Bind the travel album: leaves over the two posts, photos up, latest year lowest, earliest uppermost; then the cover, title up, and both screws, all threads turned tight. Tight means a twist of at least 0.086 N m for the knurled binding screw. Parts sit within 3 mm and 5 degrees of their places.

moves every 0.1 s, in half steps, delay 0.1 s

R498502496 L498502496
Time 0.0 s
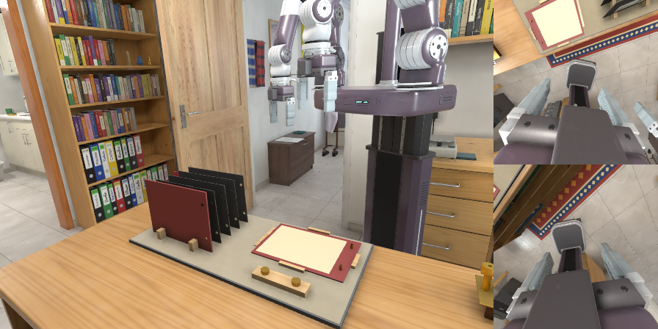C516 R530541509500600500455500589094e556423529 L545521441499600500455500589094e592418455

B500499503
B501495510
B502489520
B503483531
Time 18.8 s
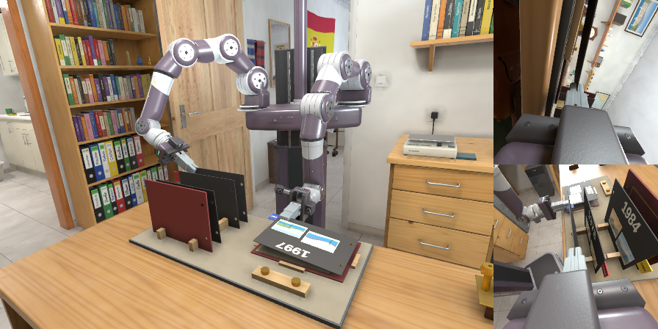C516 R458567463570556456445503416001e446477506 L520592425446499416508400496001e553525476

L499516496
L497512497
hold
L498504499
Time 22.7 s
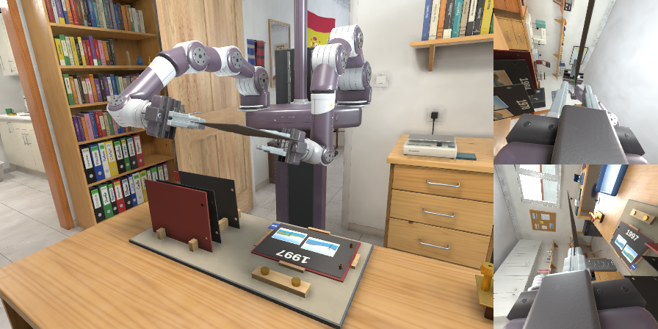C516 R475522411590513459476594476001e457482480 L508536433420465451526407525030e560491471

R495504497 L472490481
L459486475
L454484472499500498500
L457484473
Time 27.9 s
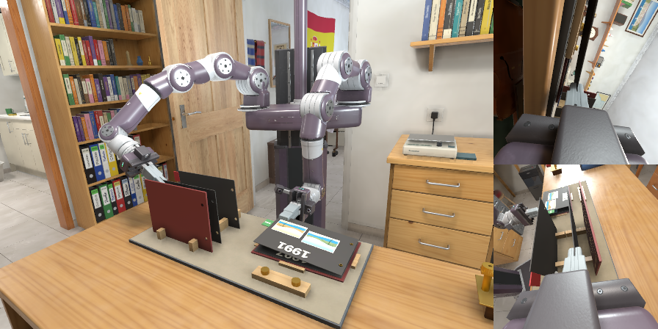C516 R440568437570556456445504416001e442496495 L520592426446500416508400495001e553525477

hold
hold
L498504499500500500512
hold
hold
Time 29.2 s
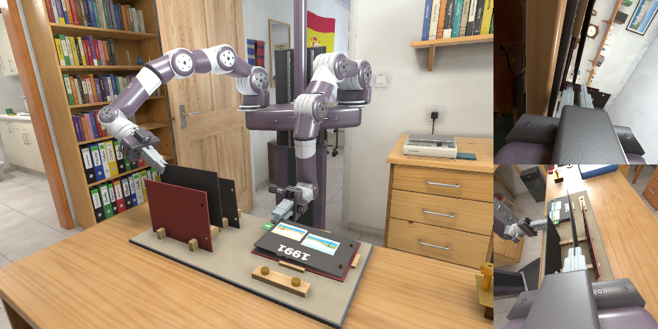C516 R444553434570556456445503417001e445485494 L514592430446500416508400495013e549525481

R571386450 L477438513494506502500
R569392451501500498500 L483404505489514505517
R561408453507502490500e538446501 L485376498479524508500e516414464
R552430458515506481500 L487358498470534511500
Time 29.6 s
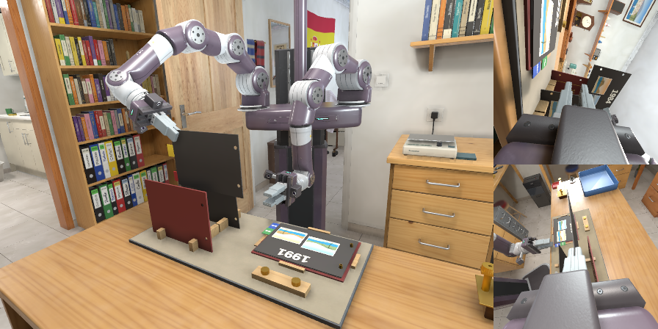C516 R459529425570556456444504417001e457466493 L510576433441494420510401500030e546515483

R538464468526510469500 L484344496465540515500
R528490475534514459500 L487344498463542515500
R520506477540516453500 L491374498469534513500
R519508478542516452500 L494414500478524509500
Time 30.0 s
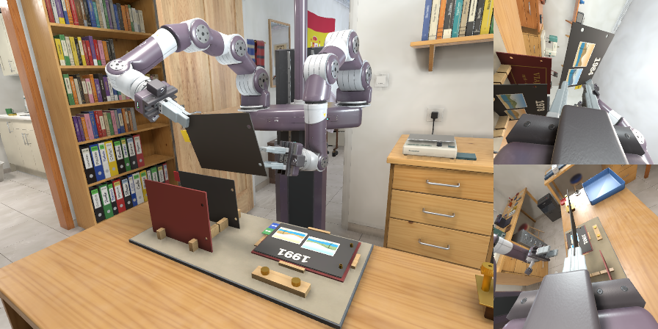C516 R467522419579548461443534426001e460466489 L508545433424471442521404520030e555497473

R517506478540516453500 L496456499488514503500
R517504478538518453500 L498484499
R518506476540518453500
R518506476540516453500
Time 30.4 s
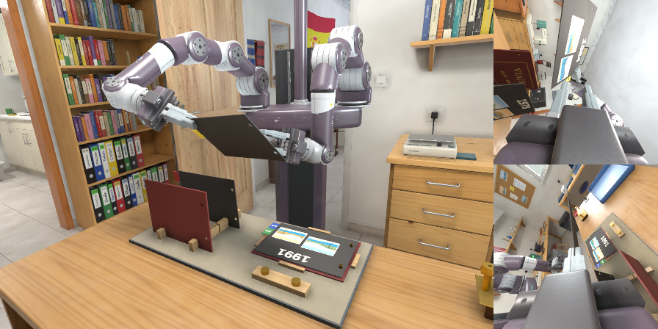C516 R472523415588531463453571448001e458475484 L508536433420466451525406524030e560490471

R516506477538514458500
R511504480531512464500
R506504486522510475500
R502504491511506486500
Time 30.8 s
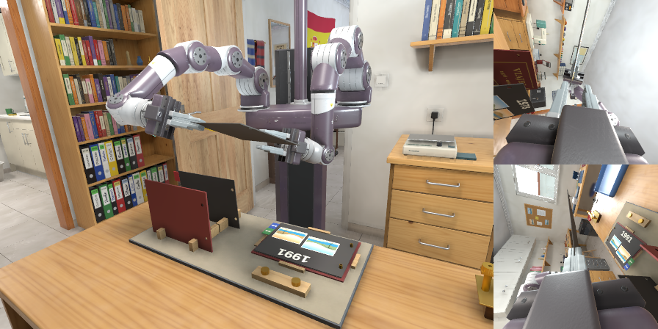C516 R475523411591515460473592473001e458482481 L508536433420465451525406525030e560490471

hold
hold
hold
hold
L485498490
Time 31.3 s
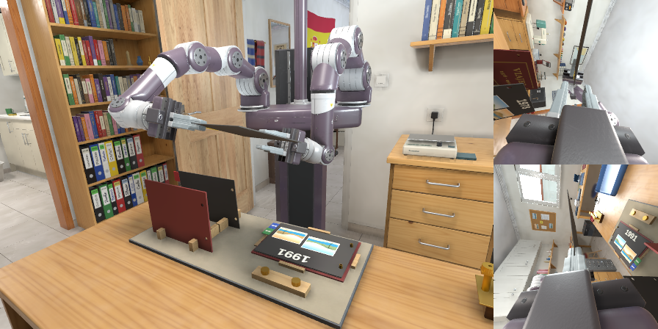C516 R476523411590513459475594476001e458482480 L508536433420465451525406525030e560490471

L469492480
L459488473498500501500
L454486470
L456486471
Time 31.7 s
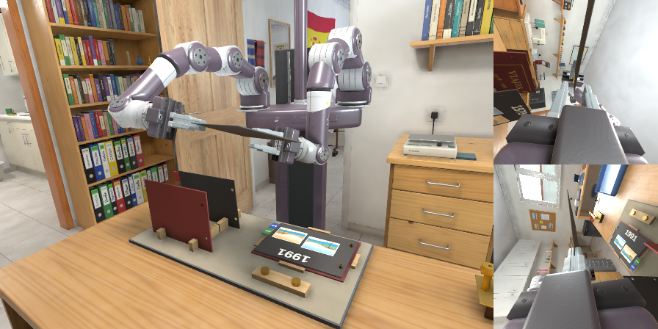C516 R476523411590513459475594476001e458482480 L502534429420464451526407525030e558490471

L464490475500498500470
L479496485
hold
hold
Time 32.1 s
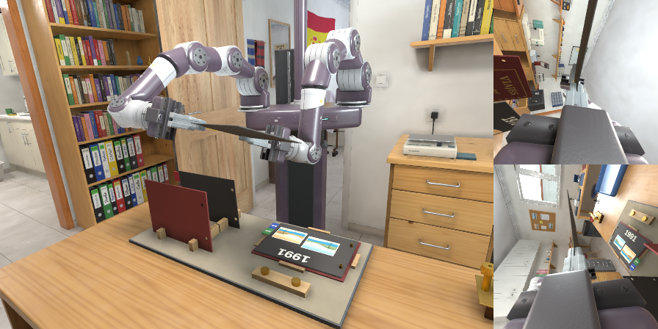C516 R476523411590513459475594475001e458482481 L496532426421464451526407526001e555489471

R497504497502500499525
hold
hold
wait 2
R497502497 L497502497
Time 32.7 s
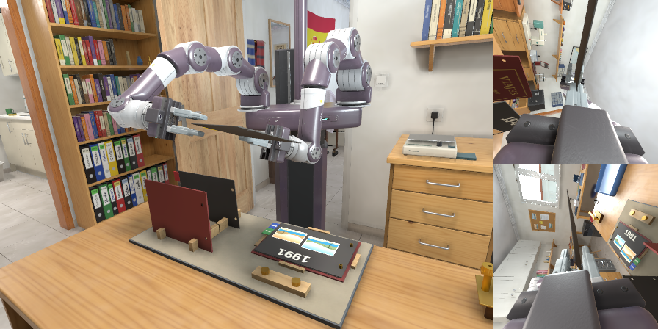C516 R476523411590514459475594476026e458482481 L496532426421464451526407526001e555489472

R493502498
R476500505
R457500517498498501500 L498504499
R440506538490496509500 L502514499503498497500
R431514556480492523500 L508532500507492496500
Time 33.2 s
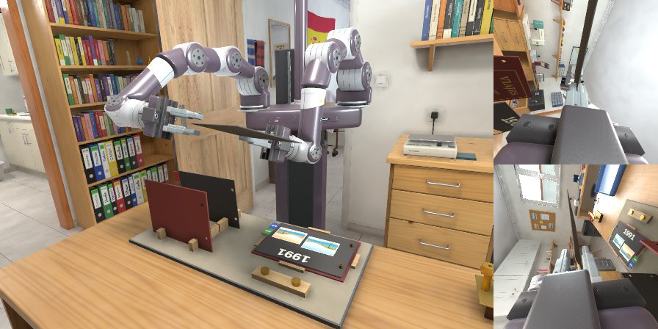C516 R472523413590513459475594475026e456483482 L496532426421464450526407526001e555489472

R439528574467486537500 L521564502515484495500
R448540584460482547500 L535594504523476493500
R455546586456480550500 L547618505528470490500
R457546581456480550500 L552628506530466487500
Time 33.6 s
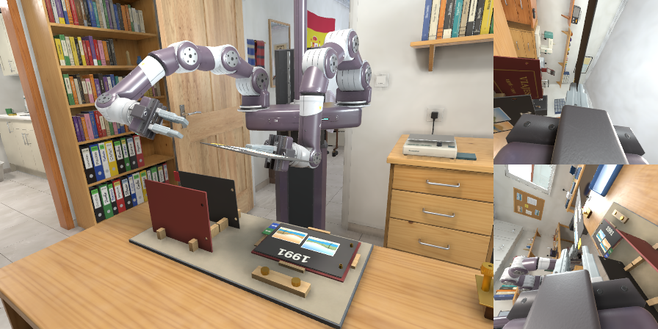C516 R460528428589526462458578454026e450480489 L501544426425473439520404518001e553494473

R457546579456480550500 L552630506530466489500
R455544582456480550500 L546620507526468490500
R454546584457480552500 L535606506521476492500
R455550580456482550500 L522594504513484494500
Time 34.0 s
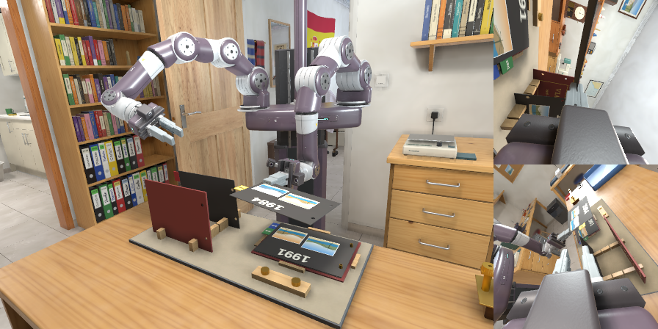C516 R451536445581544461444541428026e448472499 L511569428440492420511401502001e549506478

R464562561466484539500 L511576501507492496500
R474574539479490527500 L502562499
R484572517492494515500 L497544497502500499500
R493558504 L497528497
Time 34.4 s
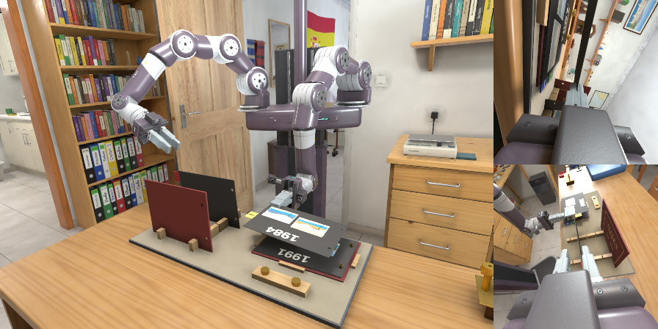C516 R444548459571555456445505417026e446471508 L515585429446498416509400496001e548518480

R498534499 L498514499
R498514499
hold
hold
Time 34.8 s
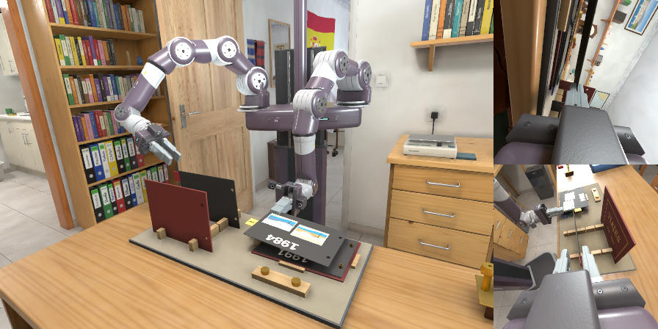C516 R444556459570556456446503416026e444475507 L515588428446499416509400496001e549522480

hold
R496518499500502500503 L508504493
R496534499 L517506489
R499550498 L523508487
